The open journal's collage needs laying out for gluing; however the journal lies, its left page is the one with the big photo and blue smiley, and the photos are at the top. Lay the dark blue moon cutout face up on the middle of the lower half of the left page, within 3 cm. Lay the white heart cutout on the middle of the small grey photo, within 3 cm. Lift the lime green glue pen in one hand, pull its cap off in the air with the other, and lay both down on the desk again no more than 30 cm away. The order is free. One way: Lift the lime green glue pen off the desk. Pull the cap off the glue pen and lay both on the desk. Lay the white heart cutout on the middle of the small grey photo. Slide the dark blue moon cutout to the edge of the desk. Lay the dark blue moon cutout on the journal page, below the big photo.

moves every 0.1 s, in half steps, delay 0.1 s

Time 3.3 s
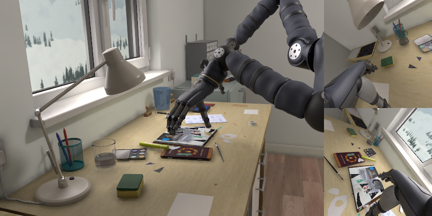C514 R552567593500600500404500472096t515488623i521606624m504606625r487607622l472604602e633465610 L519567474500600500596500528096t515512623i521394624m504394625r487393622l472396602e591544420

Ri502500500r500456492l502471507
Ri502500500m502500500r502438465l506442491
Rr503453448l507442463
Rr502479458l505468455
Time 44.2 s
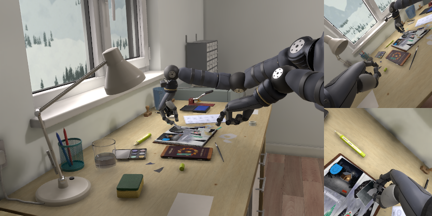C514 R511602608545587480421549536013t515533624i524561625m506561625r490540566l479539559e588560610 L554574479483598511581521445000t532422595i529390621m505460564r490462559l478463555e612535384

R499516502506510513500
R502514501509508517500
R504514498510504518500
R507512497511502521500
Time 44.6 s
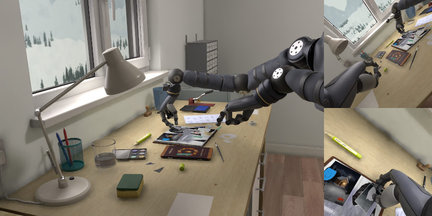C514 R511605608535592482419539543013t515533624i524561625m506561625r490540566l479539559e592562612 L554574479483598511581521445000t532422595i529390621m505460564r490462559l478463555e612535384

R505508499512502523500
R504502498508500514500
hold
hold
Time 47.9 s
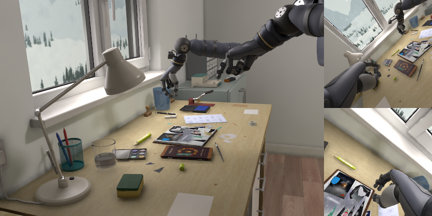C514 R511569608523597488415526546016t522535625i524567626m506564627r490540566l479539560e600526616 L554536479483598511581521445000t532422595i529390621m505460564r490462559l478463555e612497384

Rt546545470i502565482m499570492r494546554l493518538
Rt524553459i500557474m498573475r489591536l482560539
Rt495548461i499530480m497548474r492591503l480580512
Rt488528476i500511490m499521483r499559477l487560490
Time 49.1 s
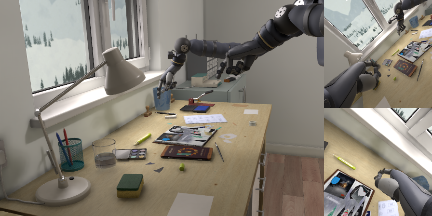C514 R511569608523597488415526546000t533580595i529612620m505540567r490537564l477536561e600526616 L554536479483598511581521445000t532422595i529390621m505460564r490462559l478463555e612497384

Rt500498500m500500497r500500495l501501494
R511506504501500503500t500499499l500500498
R532518512502496508500l500500498
R553528517505492512500e572504531
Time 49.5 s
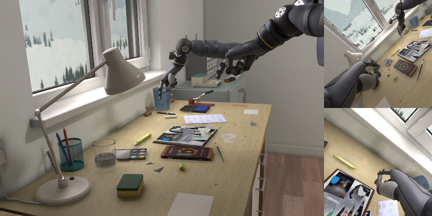C514 R513571609522597489414524545000t533579594i529610621m505540564r490537559l478537556e601526617 L554536479483598511581521445000t532422595i529390621m505460564r490462559l478463555e612497384

R565536520505492515500e589530518
R572540524504492516500e603554499
R579546531506490517500e615550491
R587550533509490517500
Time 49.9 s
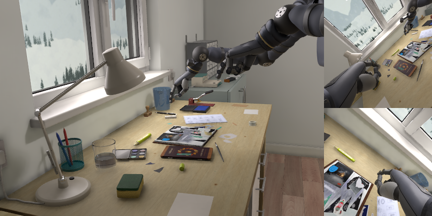C514 R529580615509599494409510539000t533578594i529610622m505540564r490537559l478537554e627534620 L554536479483598511581521445000t532422595i529390621m505460564r490462559l478463555e612497384

R590552533509490517500
R590552533508490518500
R590550533507490520500
R587550533508490518500
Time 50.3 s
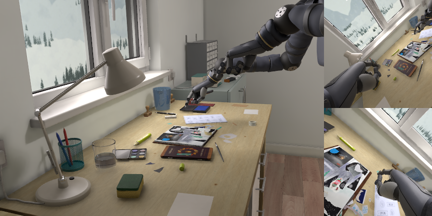C514 R548591622494600500405494532000t533578594i529610622m505540564r490537559l478537554e654538616 L554536479483598511581521445000t532422595i529390621m505460564r490462559l478463555e612497384

R586550532508490518500
R580548529508490518500
R563538523506492513500
R540524515502496508500
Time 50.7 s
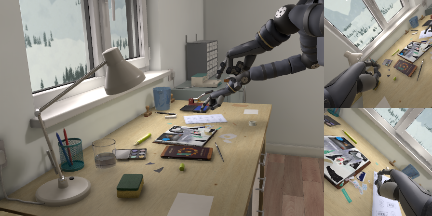C514 R565601629482598505405481524000t533578594i529610622m505540564r490537559l478537554e672534611 L554536479483598511581521445000t532422595i529390621m505460564r490462559l478463555e612497384

R518512506500498504500
R504504500
hold
hold
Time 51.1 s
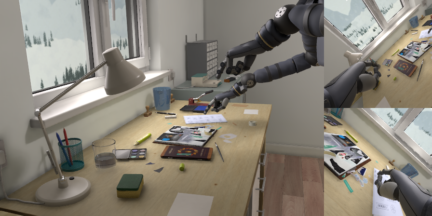C514 R567603630479598505405479524000t533578594i529610622m505540564r490537559l478537554e674533611 L554536479483598511581521445000t532422595i529390621m505460564r490462559l478463555e612497384

R497522501
R496544500
R496548500501500498500
R497540501
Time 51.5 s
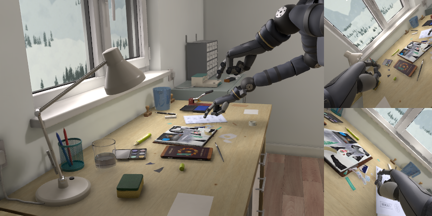C514 R566610630480598505405480524000t533578594i529610622m505540564r490537559l478537554e671536610 L554536479483598511581521445000t532422595i529390621m505460564r490462559l478463555e612497384

R501530503
R502522508
R499510518
R499502525
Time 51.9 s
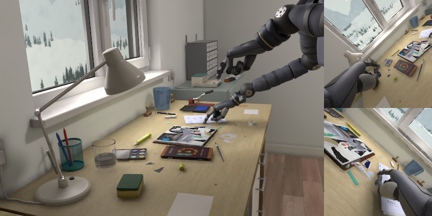C514 R566615632480598505405480524000t533578594i529610622m505540564r490537559l478537554e668537611 L554536479482598511581521445000t532422595i529390621m505460564r490462559l478463555e612497384

R501502529
R501500529
R500500528i499500500
R498498522
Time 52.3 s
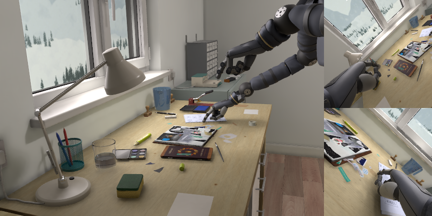C514 R566615638480598505405480523000t533578594i529611621m505540564r490537559l478537554e665532617 L554536479483598511581521445000t532422595i529390621m505460564r490462559l478463555e612497384

R495486501
R490474478i499499500
R486474457i500499500 L501500498
R483480446
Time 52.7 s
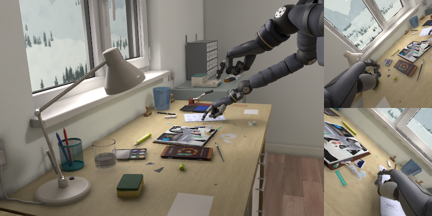C514 R564611635480598505405480524000t533578594i528610621m505540564r490537559l478537554e667534614 L554536479483598511581521445000t532422595i529390621m505460564r490462559l478463555e612497384

R480492439
R479500437
R483504446
R487502460
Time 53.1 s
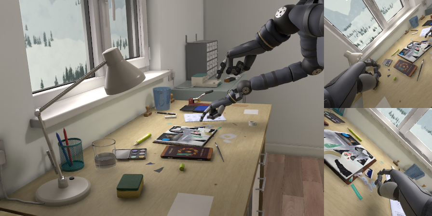C514 R560610622480598505405480524000t533578594i529610621m505540564r490537559l478537554e668544604 L554536479483598511581521445000t532422595i529390621m505460564r490462559l478463555e612497384

R493500477
hold
hold
hold
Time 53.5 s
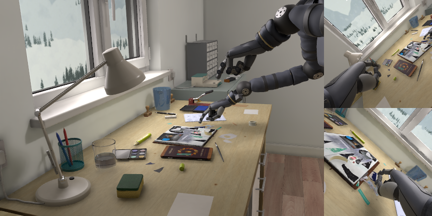C514 R559610619480598505405480524000t533578594i529610621m505540564r490537559l478537554e668546602 L554536479483598511581521445000t532422595i529390621m505460564r490462559l478463555e612497384

R500514500
R499526497501500503500
R498526496
R497520501
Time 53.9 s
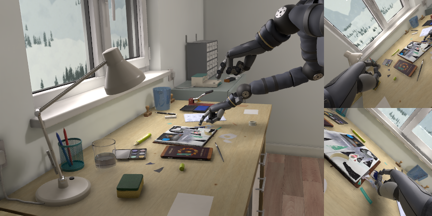C514 R559614618479598505405479524000t533578594i529610621m505540564r490537559l478537554e667548600 L554536479483598511581521445000t532422595i529390621m505460564r490462559l478463555e612497384

R490512513
R481504521
R474502524
R470502524
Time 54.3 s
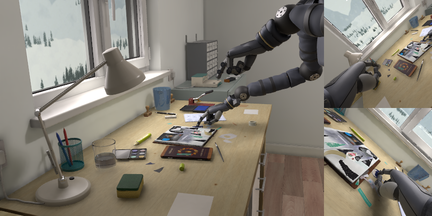C514 R556615621479598505405478523000t533578594i529611621m505540564r490537559l478537554e664548602 L554536478482598511581521445000t532422595i529390621m505460564r490462559l478463555e612497384

R474502524i500498501
R485502521
R492502514
R497502505i499497501
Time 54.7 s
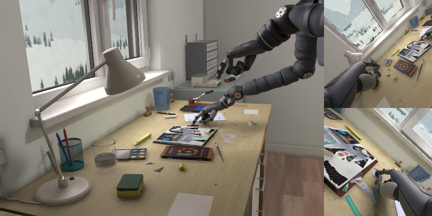C514 R551615626479598505405478523000t533578594i530611621m505540564r490537559l478537554e658546607 L554536479483598511581521445000t532422595i529390621m505460564r490462559l478463555e612497384

hold
Ri499497501
R501502503i499497501
R501502517
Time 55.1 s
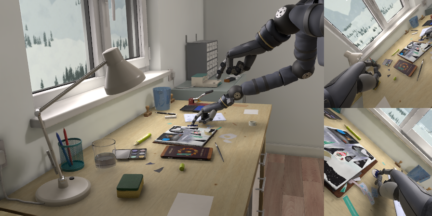C514 R551615626479598505405478523000t533578594i529611621m505540564r490537559l478537554e658546607 L554536479483598511581521445000t532422595i529390621m505460564r490462559l478463555e612497384

R502502532
R508504537
R514504539
R526502531i498497501
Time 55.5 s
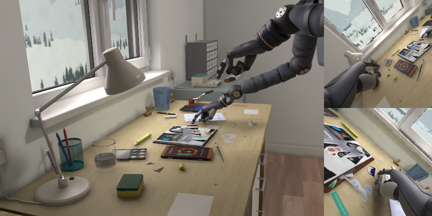C514 R552616633479598505405478523000t533578594i529610621m505540564r490537559l478537554e657542611 L554536479483598511581521445000t532422595i529390621m505460564r490462559l478463555e612497384

R535502523499498497500
R543502514499496497500
R547502507501496498500i499497502
R548502501500496500500
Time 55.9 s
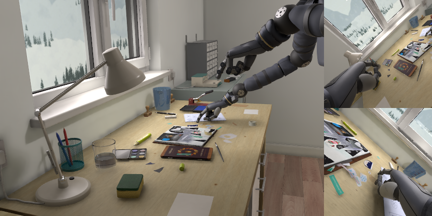C514 R561615637479598505405478521000t533578594i528611621m505540564r490537559l478537554e661533618 L554536479483598511581521445000t532422595i529390621m505460564r490462559l478463555e612497384

R549502499498494499500i500496502
R549502496499494497500i500495502
R548504494501492498500
R550504490500490500500
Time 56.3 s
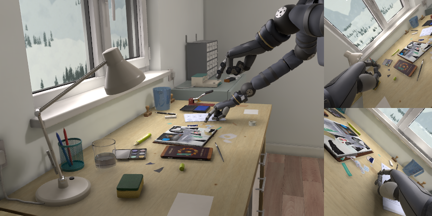C514 R571615637479598504404478517000t533578594i528611621m505540564r490537559l478537554e666525620 L554536479483598511581521445000t532422595i529390621m505460564r490462559l478463555e612497384

R552504487498490499500
R551504484499488497500i500495501
R549502485499486497500
R539502486498486499500e507474509
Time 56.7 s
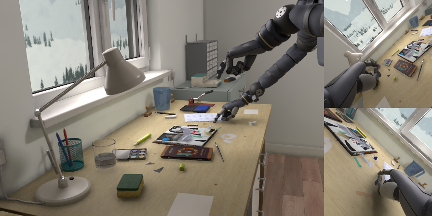C514 R582615634478598502403478508000t533578594i528611621m505540564r490537559l478537554e668516624 L554536479483598511581521445000t532422595i529390621m505460564r490462559l478463555e612497384

R528504489499490497500i501495502e517496494
R517504494499494497500e514502492
Re504500498
hold
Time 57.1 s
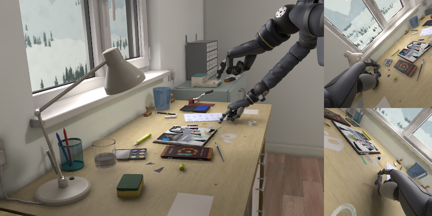C514 R585616633478598501402478503000t533578594i529611621m505540564r490537559l478537554e671515623 L554536479482598511581521445000t532422595i529390621m505460564r490462559l478463555e612497384

Ri500494502
R502502497
R500494496e508502495
R499488497i500494502e518504490
R496482500e519506488
